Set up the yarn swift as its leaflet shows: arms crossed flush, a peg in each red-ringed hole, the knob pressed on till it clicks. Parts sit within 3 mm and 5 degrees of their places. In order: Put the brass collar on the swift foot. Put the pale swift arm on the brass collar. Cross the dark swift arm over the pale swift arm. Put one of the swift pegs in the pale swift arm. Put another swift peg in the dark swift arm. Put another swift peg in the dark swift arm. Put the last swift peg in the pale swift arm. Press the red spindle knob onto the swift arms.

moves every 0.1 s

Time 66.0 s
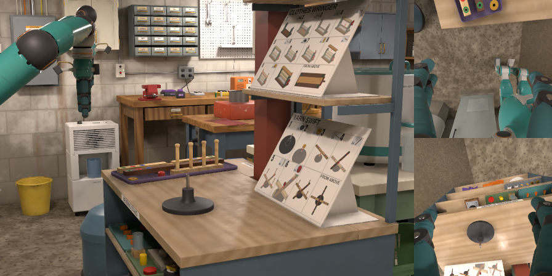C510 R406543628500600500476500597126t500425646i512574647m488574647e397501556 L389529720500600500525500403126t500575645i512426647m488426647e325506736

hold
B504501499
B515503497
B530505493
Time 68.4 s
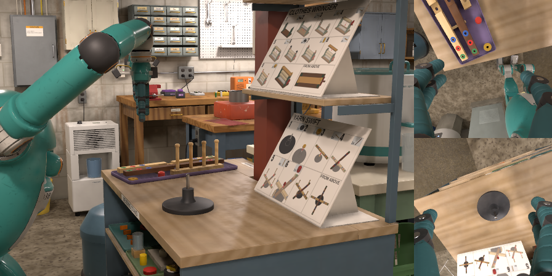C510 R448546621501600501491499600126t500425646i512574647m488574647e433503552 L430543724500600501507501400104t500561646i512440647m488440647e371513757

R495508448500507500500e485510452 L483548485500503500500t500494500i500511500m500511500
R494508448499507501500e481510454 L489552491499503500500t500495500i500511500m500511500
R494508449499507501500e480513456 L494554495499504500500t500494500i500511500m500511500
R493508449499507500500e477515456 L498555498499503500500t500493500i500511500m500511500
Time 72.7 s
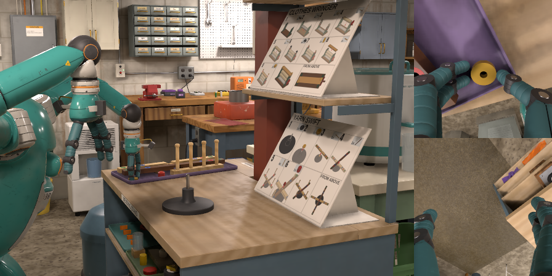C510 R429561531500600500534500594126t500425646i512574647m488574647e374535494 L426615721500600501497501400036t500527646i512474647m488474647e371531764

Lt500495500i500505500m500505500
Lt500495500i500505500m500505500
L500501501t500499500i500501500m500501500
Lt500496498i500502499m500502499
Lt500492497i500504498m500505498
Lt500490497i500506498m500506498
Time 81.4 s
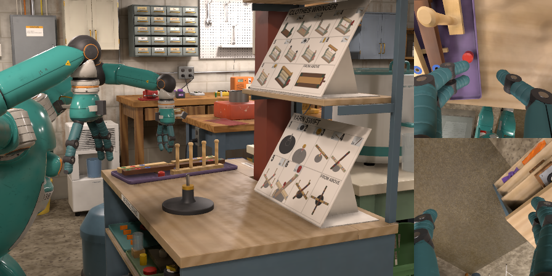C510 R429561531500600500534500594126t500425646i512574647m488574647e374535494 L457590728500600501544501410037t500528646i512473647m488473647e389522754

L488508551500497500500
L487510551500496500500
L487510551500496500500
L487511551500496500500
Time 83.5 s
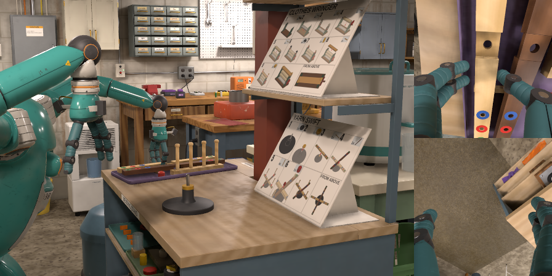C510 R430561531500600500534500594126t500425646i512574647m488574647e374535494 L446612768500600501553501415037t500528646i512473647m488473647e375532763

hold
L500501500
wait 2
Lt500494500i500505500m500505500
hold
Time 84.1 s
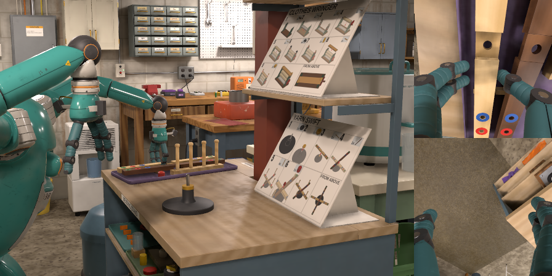C510 R430561531500600500534500594126t500425646i512574647m488574647e374535494 L446613768500600501553501415035t500527646i512474647m488474647e375532763

Lt500499500i500505500m500505500
Li500505500m500505500
Li500505500m500501500
Li500505500m500499500
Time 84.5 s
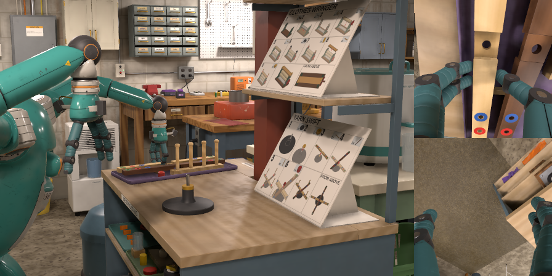C510 R430561531500600500534500594126t500425646i512574647m488574647e374535494 L446613768499600501553501415029t500526646i512480647m488479647e375532763

Lt500498500i500501500m500501500
Lt500488496i500507497m500509497
Lt500479492i500514494m500516494
Lt500474489i500520492m500520493
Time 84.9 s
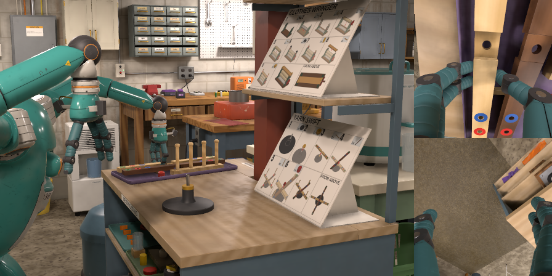C510 R430561531500600500534500594126t500425646i512574647m488574647e374535494 L446613768499600501553501415024t500523645i512482646m488481646e375532763

L500500500m500519493
hold
hold
L500491500
L500481500
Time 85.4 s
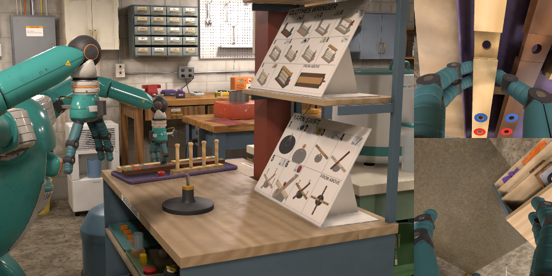C510 R430561531500600500534500594126t500425646i512574647m488574647e374535494 L446612768499600501553501415024t500523645i512482646m488481646e375532763

L500473500500498500500
L500468499500494500500
L501461496500489500500
L502456492501485500500
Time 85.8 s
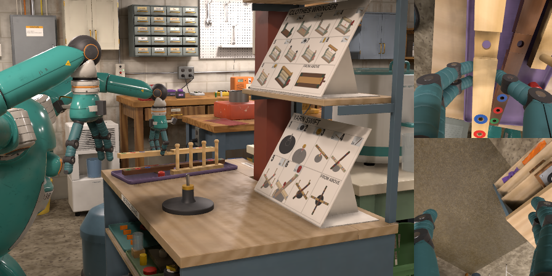C510 R430561531500600500534500594126t500425646i512574647m488574647e374535494 L446598767499600500561501420024t500523645i512482646m488481646e372530763

L504458486501483500500e501486495
L506464479500482500500
L508471471500482500500
L509478465501482500500
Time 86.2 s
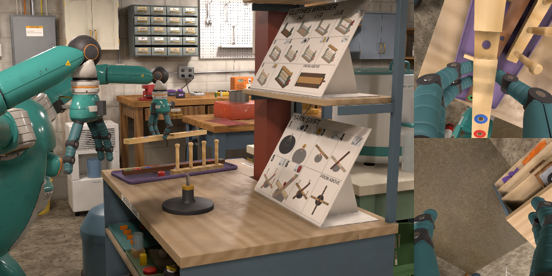C510 R430561531500600500534500594126t500425646i512574647m488574647e374535494 L449582759500600501579501439024t500523645i512482646m488481646e374524761

L511485458501482500500
L513491453500482500500
L514497449500483500500
L514499448500483500500e523488484
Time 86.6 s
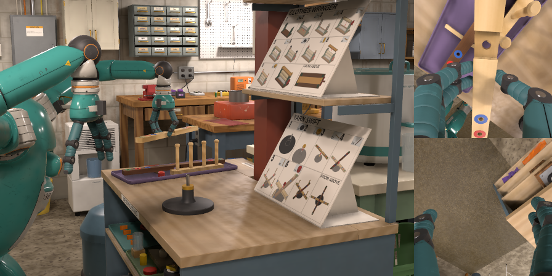C510 R430561531500600500534500594126t500425646i512574647m488574647e374535494 L454578739500600502593501462024t500523645i512482646m488481646e382521757

L513500448500483500500e524487481
L513499448500483499500
L513500449500484499500
L514499448500484500500
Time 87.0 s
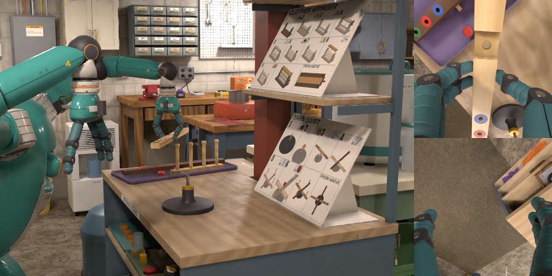C510 R430561531500600500534500594126t500425646i512574647m488574647e374535494 L460578716500600502599500486024t500523645i512482646m488481646e393516748

L514500448500484500500
L514500448501485500500e527490468
L513499449501488500500e526490465
L513499448500491500500e525493464
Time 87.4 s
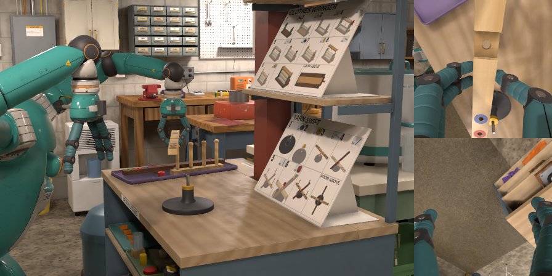C510 R430561531500600500534500594126t500425646i512574647m488574647e374535494 L466578694499600503600501508024t500523645i512482646m488481646e406512734

L514499448500493499500
L514499448500493499500
L513500449500493500500
L513500449500493500500
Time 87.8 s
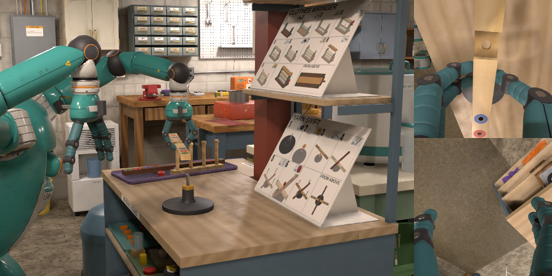C510 R430561531500600500534500594126t500425646i512574647m488574647e374535494 L473578671499600503598500519024t500523645i512482646m488481646e416512717

L513500448500493500500
L513500448500493500500
L514501448501492499500
L514502449501491499500e510510445
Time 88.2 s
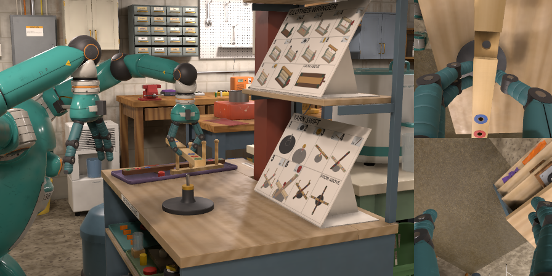C510 R430561531500600500534500594126t500425646i512574647m488574647e374535494 L479578649499600504595500530024t500523645i512482646m488481646e424515696

L512506452500492500500e507514447
L510510459500494500500
L507515474500496500500
L503516489500498499500
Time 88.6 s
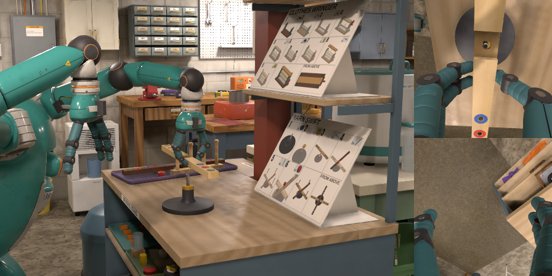C510 R430561531500600500534500594126t500425646i512574647m488574647e374535494 L483582631498600504592501539024t500523645i512482646m488481646e426522676

L501516498t500476490i500520492
L500514500
L500508500
hold
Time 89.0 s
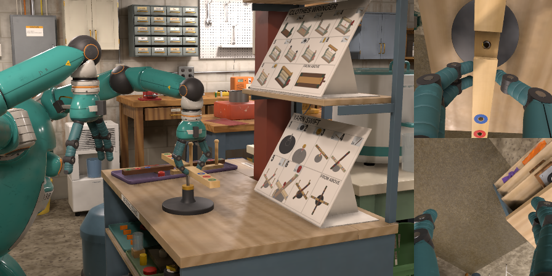C510 R430561531500600500534500594126t500425646i512574647m488574647e374535494 L483588631499600504592500539024t500523645i512482646m488481646e427525677

L500500501
hold
L500500500
L500501499
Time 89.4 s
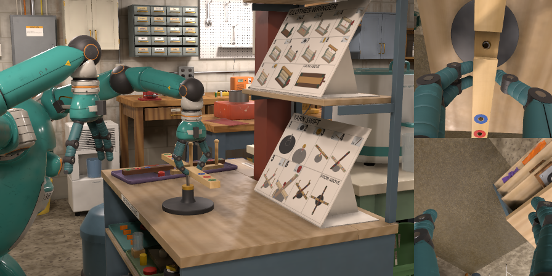C510 R430561531500600500534500594126t500425646i512574647m488574647e374535494 L483588631499600504592500539024t500523645i512482646m488481646e427525677

L501503498
L501505499
L500505500
L500507500
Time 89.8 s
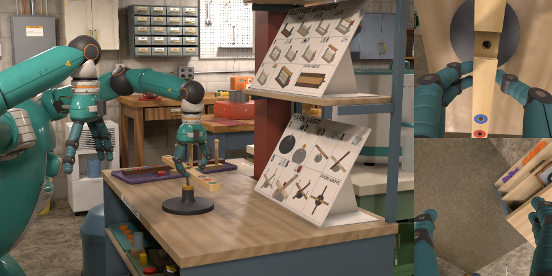C510 R430561531500600500534500594126t500425646i512574647m488574647e374535494 L484590630499600504592500539024t500523645i512482646m488481646e428526676

L500509500
L500513500
L500514500
L499514500
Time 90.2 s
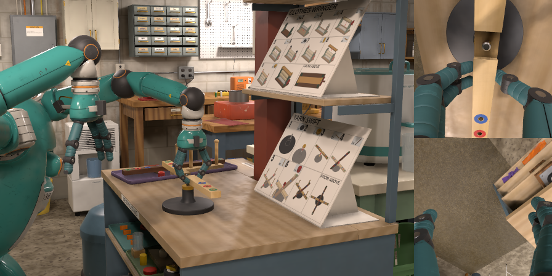C510 R430561531500600500534500594126t500425646i512574647m488574647e374535494 L484596630499600504592500539024t500523645i512482646m488481646e428528677

L499512500
L500507500
hold
hold
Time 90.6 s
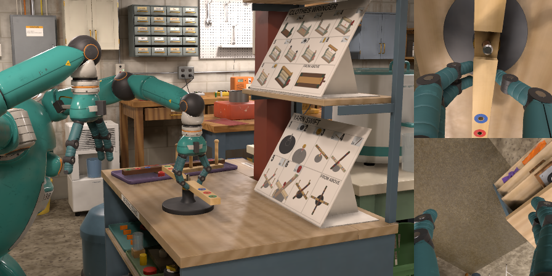C510 R430561531500600500534500594126t500425646i512574647m488574647e374535494 L484599630499600504592500539024t500523645i512482646m488481646e429530677

hold
Lt500488496i500511496m500510497
Lt500499500i500501500m500501500
Lt500501500i500499500m500499500
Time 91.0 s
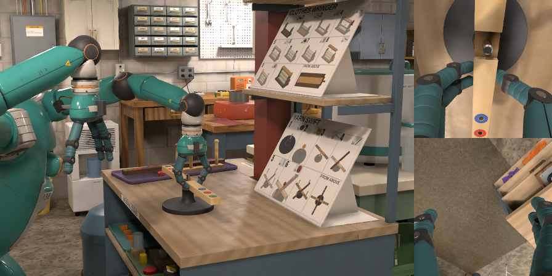C510 R430561531500600500534500594126t500425646i512574647m488574647e374535494 L484599630499600504592500539026t500524645i512481647m488481646e429530677

Lt500502500i500497500m500497500
Lt500503500i500496500m500496500
Lt500505500i500492500m500493500
hold
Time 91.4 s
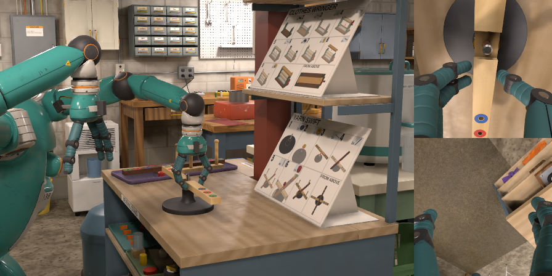C510 R430561531500600500534500594126t500425646i512574647m488574647e374535494 L484599630499600504592500539036t500529646i512475647m488475646e429530677

Lt500501500
hold
hold
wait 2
L501490501t500498500i500502500m500501500
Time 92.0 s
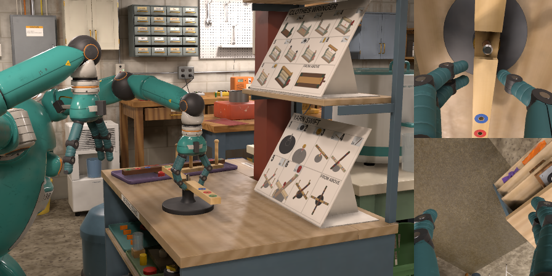C510 R430561531500600500534500594126t500425646i512574647m488574647e374535494 L484599630499600504592500539039t500529646i512472647m488473646e429530677

L502478503500502500500t500494499i500505499m500504500
L499468513500507500500t500498500i500502500m500501500
L494467525500512500500t500501500
L490475538499517500500i500499500
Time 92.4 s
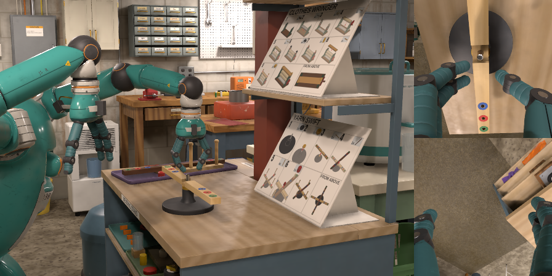C510 R430561531500600500534500594126t500425646i512574647m488574647e374535494 L482586638500600504596499527035t500526645i512474647m488474646e427523683

L488488548499520501500
L487498552500519501500e488486554
L487503552500517500500
L487505552500515500500
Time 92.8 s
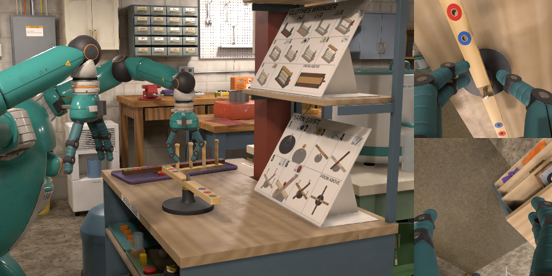C510 R430561531500600500534500594126t500425646i512574647m488574647e374535494 L477585660501600503600499499036t500527645i512474646m488474646e422516706

L486507552500514501500
L487507552500514501500
L487506552500515501500
L487506552500515501500e477503540
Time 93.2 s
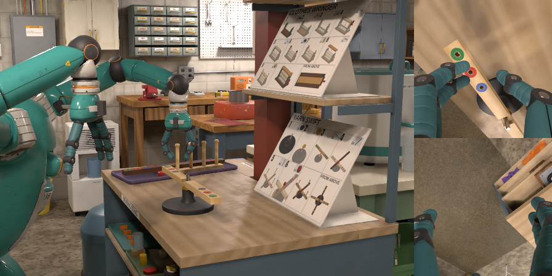C510 R430561531500600500534500594126t500425646i512574647m488574647e374535494 L471588683500600503597500477036t500527645i512474646m488474646e415517726

L487506552500515500500e475502537
L487505552500515500500
L487506552500515501500
L486507552500516501500
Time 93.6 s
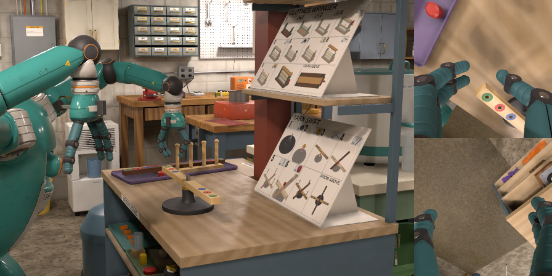C510 R429561531500600500534500594126t500425646i512574647m488574647e374535494 L465591706500600502590501456036t500527645i512474646m488474646e403520742

L486506553500516501500
L487505552500516501500e473507524
L487506552500516500500e473506521
L487506552500517500500
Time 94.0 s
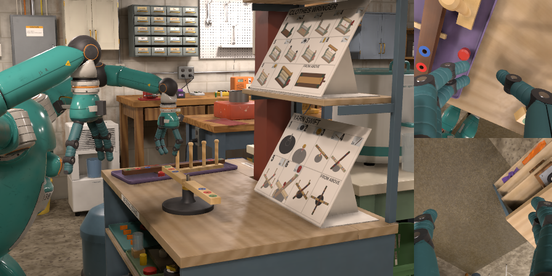C510 R430561531500600500534500594126t500425646i512574647m488574647e374535494 L458593728500600501576501436036t500527645i512474646m488474646e391523753

L487507552500517501500
L487508551500519501500
L487511550500521500500
L489515543500517500500
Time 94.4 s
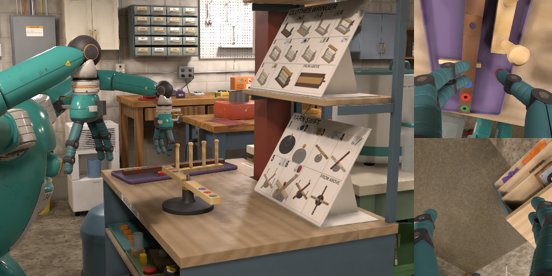C510 R430561531500600500534500594126t500425646i512574647m488574647e374535494 L453596748499600501558501418036t500527645i512474646m488474646e380528760

L492517532500511500500
L496517517
L499515506501502500500e501501500
L500509501
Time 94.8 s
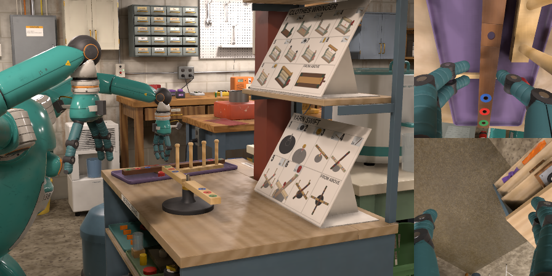C510 R430561531500600500534500594126t500425646i512574647m488574647e374535494 L451604757499600501549501413036t500527645i512474646m488474646e378530762

L500503499
hold
L500500500
L501501500
L505506499
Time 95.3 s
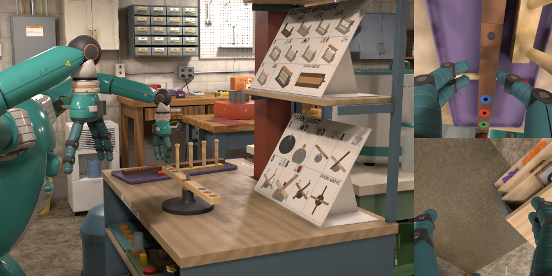C510 R430561531500600500534500594126t500425646i512574647m488574647e374535494 L451605757499600501549502413036t500527645i512474646m488474646e378530762

L509511498
L508514498
L504515498
L501513500
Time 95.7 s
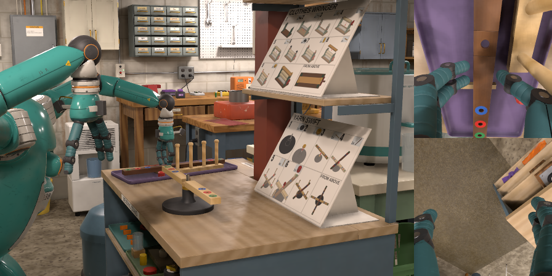C510 R430561531500600500534500594126t500425646i512574647m488574647e374535494 L454610756499600501549502413036t500527645i512474646m488474646e382532761

L500510500
L500506500
hold
hold
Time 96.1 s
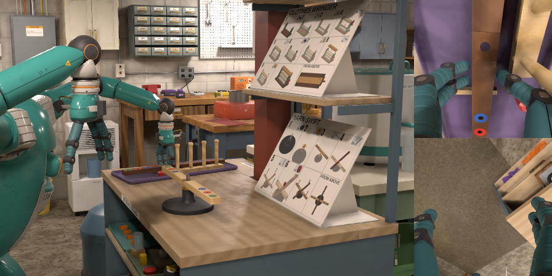C510 R430561531500600500534500594126t500425646i512574647m488574647e374535494 L454613756499600501549502413036t500527645i512474646m488474646e383533761

hold
Lt500495500i500505500m500505500
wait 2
Lt500495500i500505500m500505500
Lt500501500i500505500
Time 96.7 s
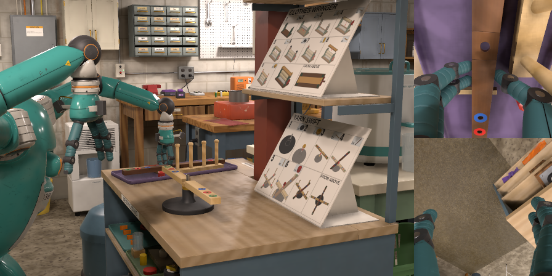C510 R430561531500600500534500594126t500425646i512574647m488574647e374535494 L454613756499600501549502413027t500523646i512479647m488478647e383533761

Lt500495499i500503499m500503499
Lt500485494i500510496m500510496
Lt500475490i500516494m500516494
Lt500475488i500518493m500518493
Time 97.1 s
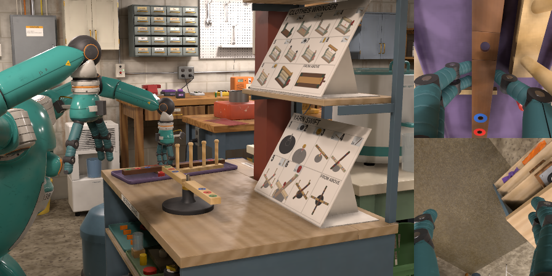C510 R430561531500600500534500594126t500425646i512574647m488574647e374535494 L454613756499600501549502413024t500521645i512480646m488480646e383533761

Lt500475489i500519493m500519493
hold
hold
L500490500
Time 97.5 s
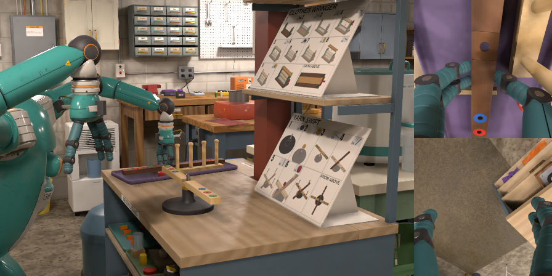C510 R430561531500600500534500594126t500425646i512574647m488574647e374535494 L454613756499600501549502413024t500521645i512480646m488480646e383533761

L500480500
L500472500
L500468500
L501458499500501500500e494487498
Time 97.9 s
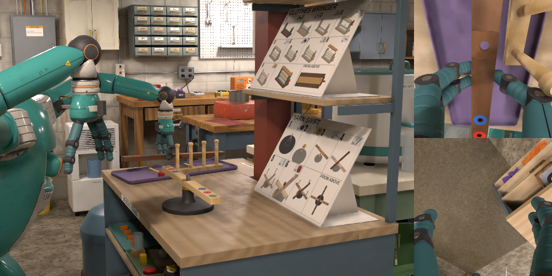C510 R430561531500600500534500594126t500425646i512574647m488574647e374535494 L454600756499600501549501413024t500521645i512480646m488480646e381530761

L501451497e496484496
L501448490501501500500
L502451481501501500500
L505460469500501500500
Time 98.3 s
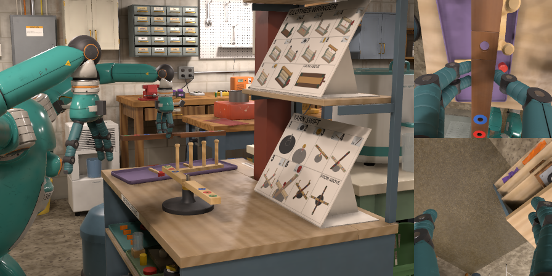C510 R429561531500600500534500594126t500425646i512574647m488574647e374535494 L455579750500600502548502412024t500521645i512480646m488480646e380524759

L507471459500502500500
L507484451
L507494447e517489486
L507500446500501499500e520489484
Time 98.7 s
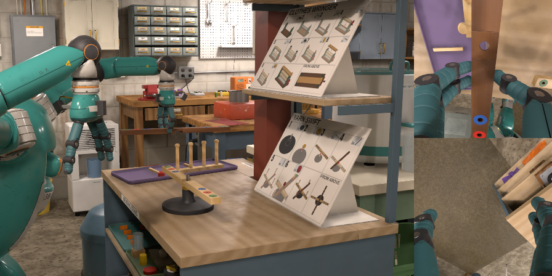C510 R430561531500600500534500594126t500425646i512574647m488574647e374535494 L458573729500600502546502411024t500521645i512480646m488480646e387519754

L508503445e521492483
L508504446500501500500e523493481
L507504446500501500500e525494478
L507504446500501499500e525494476
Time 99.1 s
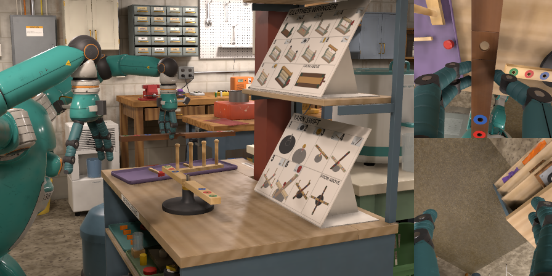C510 R430561531500600500534500594126t500425646i512574647m488574647e374535494 L461575705500600503544502410024t500521645i512480646m488480646e397516745

L507505446500501499500e525495474
L508504446e525495471
L508504447500502500500e525496468
L507504446e524496465
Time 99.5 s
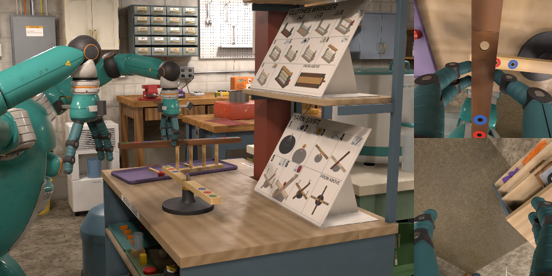C510 R430561531500600500534500594126t500425646i512574647m488574647e374535494 L465577682501600503542502409024t500521645i512480646m488480646e408514732

L507504446500502499500
L507504446
L508504447500501499500
L508505447500501499500
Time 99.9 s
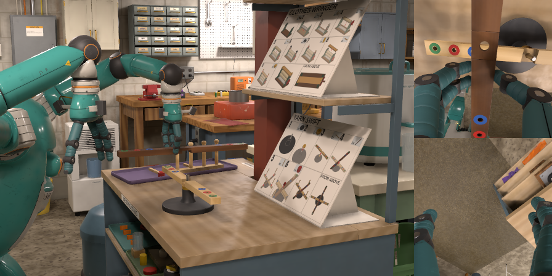C510 R430561531500600500534500594126t500425646i512574647m488574647e374535494 L469579658502600503541503409024t500521645i512480646m488480646e418514715

L507506447500502499500
L506510450e513506456
L506513457500502499500e510507461
L504516473e507508475
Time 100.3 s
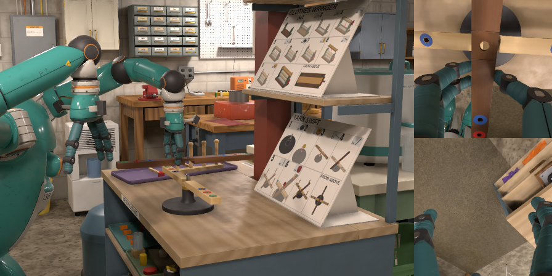C510 R430561531500600500534500594126t500425646i512574647m488574647e374535494 L471584638502600504538503408024t500521645i512480646m488480646e425517696

L502518488
L501518497
L500514499t500476490i500520492
L499508500
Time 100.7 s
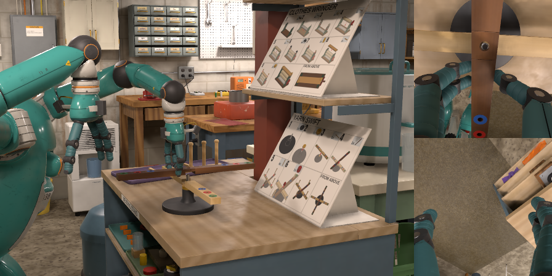C510 R430561531500600500534500594126t500425646i512574647m488574647e374535494 L472591636502600504538502408024t500521645i512480646m488480646e426521694

hold
hold
hold
hold
L499501499
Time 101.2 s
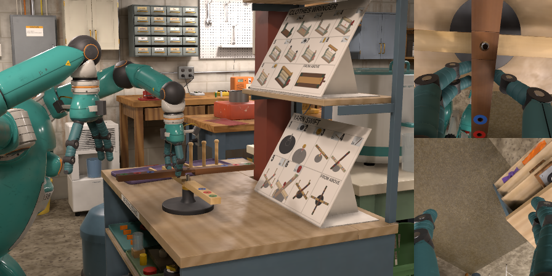C510 R430561531500600500534500594126t500425646i512574647m488574647e374535494 L472591636503600504538502408024t500521645i512480646m488480646e426521694

L498503499
L498505499
L500505500
L500506500
